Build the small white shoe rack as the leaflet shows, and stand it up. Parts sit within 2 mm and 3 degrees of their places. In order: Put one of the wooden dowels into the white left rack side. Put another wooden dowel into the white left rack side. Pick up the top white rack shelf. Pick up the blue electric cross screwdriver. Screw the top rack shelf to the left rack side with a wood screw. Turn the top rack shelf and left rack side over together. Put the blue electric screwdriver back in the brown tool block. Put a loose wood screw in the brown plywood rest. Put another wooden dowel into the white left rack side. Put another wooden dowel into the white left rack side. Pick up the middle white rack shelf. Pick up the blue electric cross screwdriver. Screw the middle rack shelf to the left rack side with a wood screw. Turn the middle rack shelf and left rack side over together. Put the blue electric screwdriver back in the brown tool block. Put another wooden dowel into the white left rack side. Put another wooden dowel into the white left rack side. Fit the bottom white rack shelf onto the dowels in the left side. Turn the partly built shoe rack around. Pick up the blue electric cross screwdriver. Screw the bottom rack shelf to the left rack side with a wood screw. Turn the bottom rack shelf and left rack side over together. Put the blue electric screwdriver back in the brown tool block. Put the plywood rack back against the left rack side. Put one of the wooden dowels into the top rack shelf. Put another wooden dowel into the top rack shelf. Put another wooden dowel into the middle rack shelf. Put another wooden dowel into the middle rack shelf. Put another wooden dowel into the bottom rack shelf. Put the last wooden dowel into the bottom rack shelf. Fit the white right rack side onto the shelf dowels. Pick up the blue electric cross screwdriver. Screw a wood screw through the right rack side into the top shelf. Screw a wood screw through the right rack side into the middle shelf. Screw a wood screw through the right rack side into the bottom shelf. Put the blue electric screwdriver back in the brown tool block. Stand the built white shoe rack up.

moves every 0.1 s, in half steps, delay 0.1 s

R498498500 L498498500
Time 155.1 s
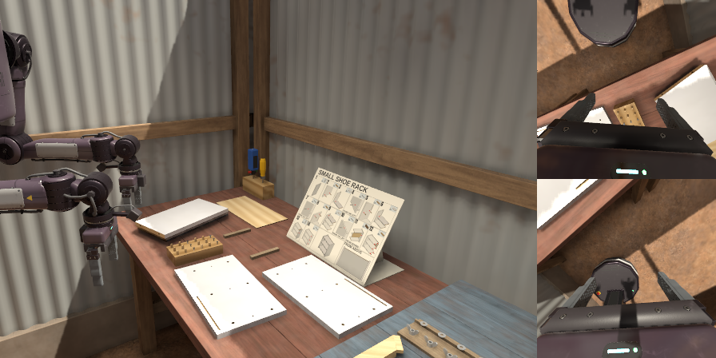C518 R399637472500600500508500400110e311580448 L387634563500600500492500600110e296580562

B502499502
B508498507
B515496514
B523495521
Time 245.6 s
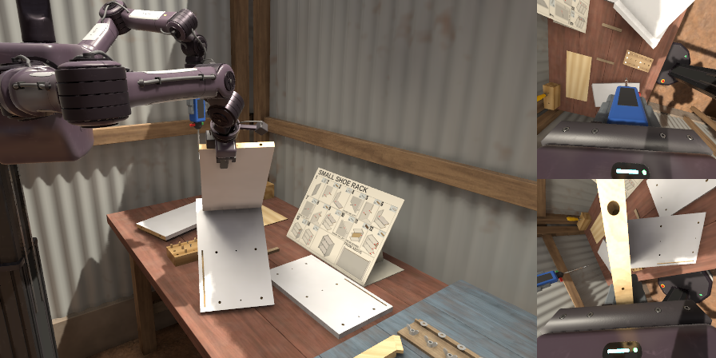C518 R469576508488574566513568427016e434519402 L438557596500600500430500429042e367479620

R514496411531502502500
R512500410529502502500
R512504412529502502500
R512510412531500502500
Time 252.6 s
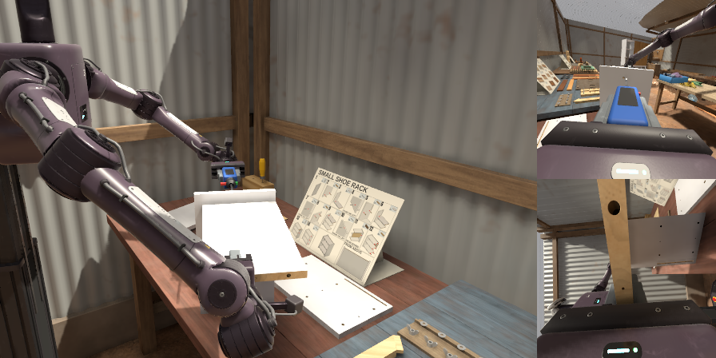C518 R483602429484499599500600501016e426546400 L469600547516498401401500484042e386553621

L501496476
L501496480
L499496480
L499496478
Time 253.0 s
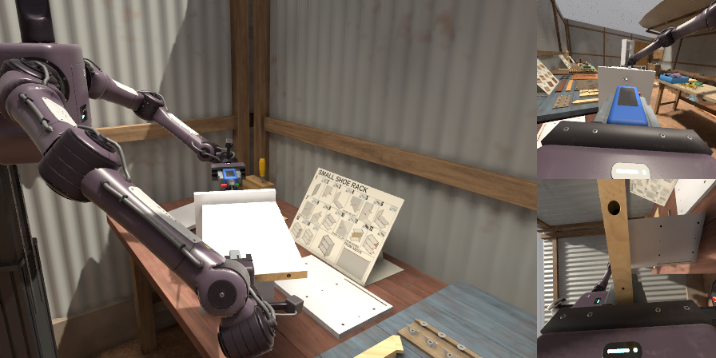C518 R483602429484499599500600501016e426546400 L470600542516498401401500484042e387554621

L498496472
L496494470
L494492471
L494492471
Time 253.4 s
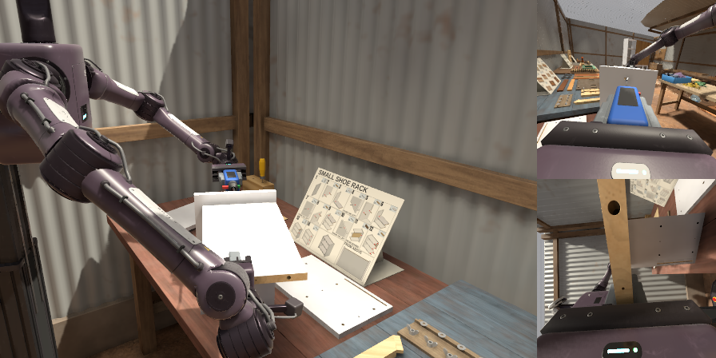C518 R483602427484499599500600502016e427547400 L471601541518499402402500482042e387554620

L492492473496506499500
L499498494
L499498492
L498498488
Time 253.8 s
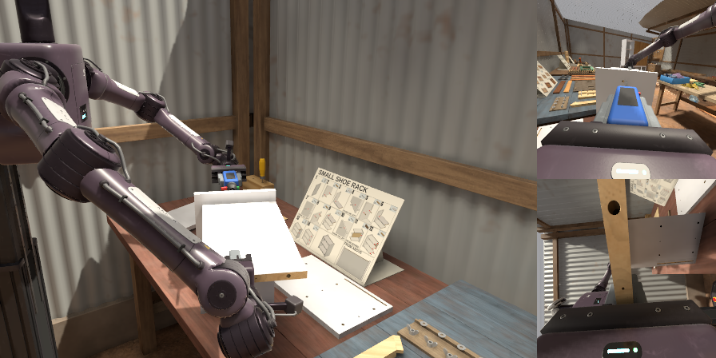C518 R483602429484498599500600502016e426546400 L471600535516498401401501484042e389555618

L498496488
L498496488
L498496488
L500498486
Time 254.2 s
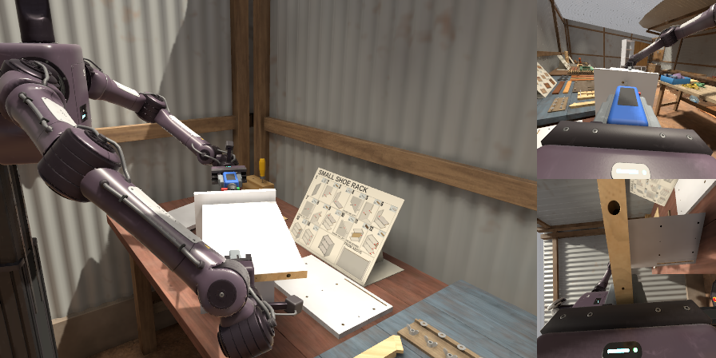C518 R483602429484499599500600501016e427546400 L472600533516498401401501484042e390555618

L500496482
L499496478
L499494476
L498494474
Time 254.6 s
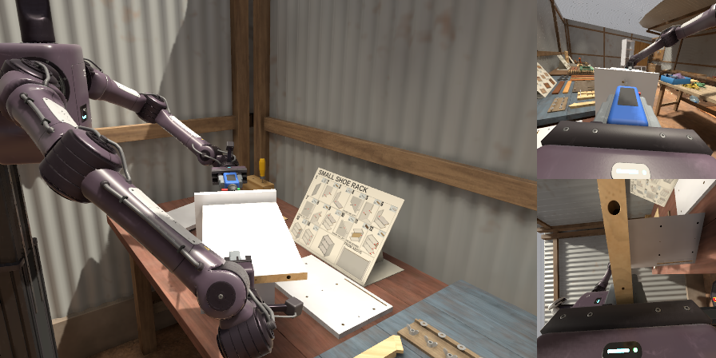C518 R483602428484498599500600502016e427547400 L472600532516498401401500484042e391555617

L498496472
L498496472
L496494474
L496494474
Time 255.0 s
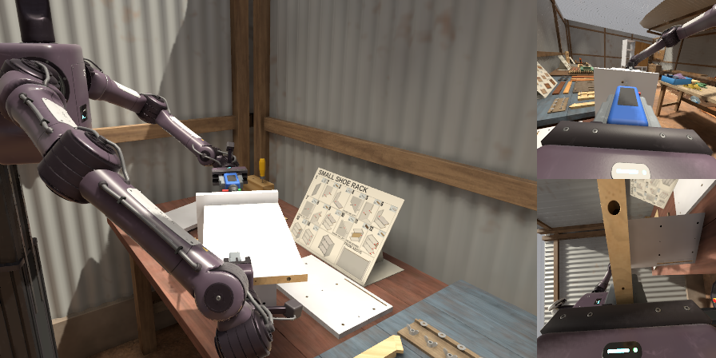C518 R483602427486498599500600502016e426547400 L473600531516497401401501483042e391556617

L496494472
L498494470
hold
hold
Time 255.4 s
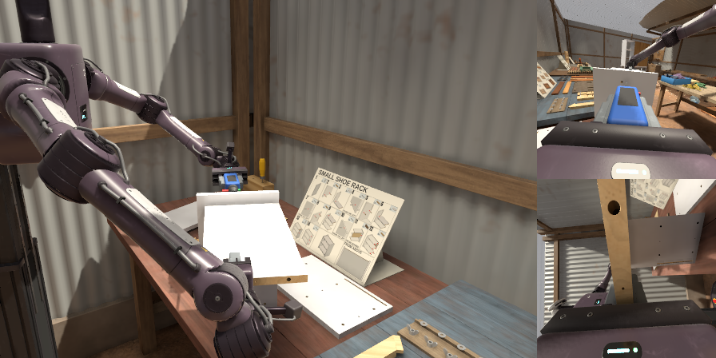C518 R483602426487499599500600501016e426547400 L473600530516497401401501484042e391556617

L498494470
hold
L498494470
L498494470
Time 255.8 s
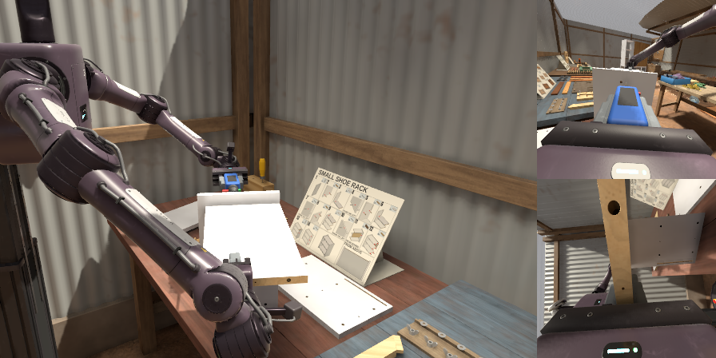C518 R483602426487499599500600501016e426547400 L473600530516497401401501484042e392556616

L498494468
hold
hold
hold
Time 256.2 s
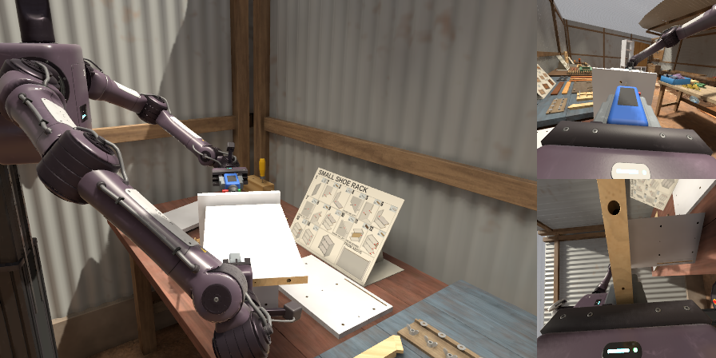C518 R483602426487499599500600501016e426547400 L473600530516497401401501484042e392556616

hold
L500494468
hold
hold
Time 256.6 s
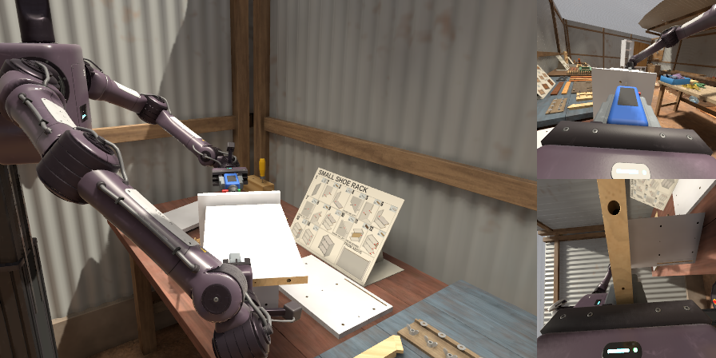C518 R483602426488499599500600501016e426547400 L473600530515497401401501485042e392556616

hold
L498494468
hold
hold
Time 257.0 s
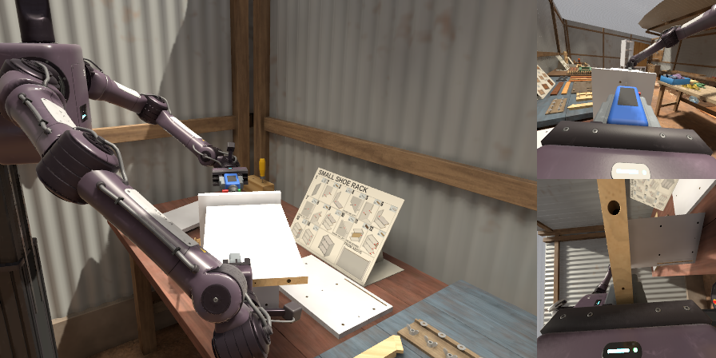C518 R483602426488499599500600501016e426547399 L473600530516497401401501484042e392556616

hold
hold
hold
hold
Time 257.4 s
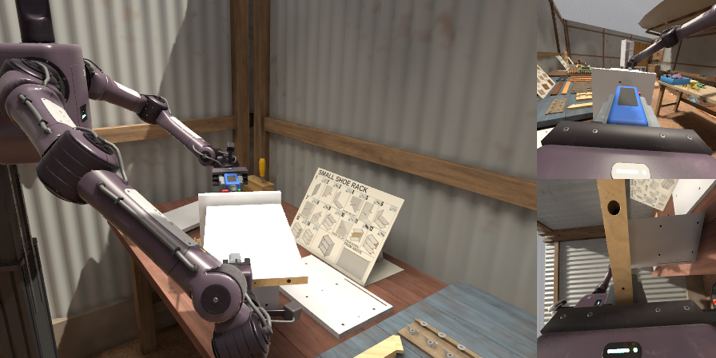C518 R483602426488499599500600501016e426547399 L473600530515497401401501485042e392556616

L500496468
hold
hold
L498494468
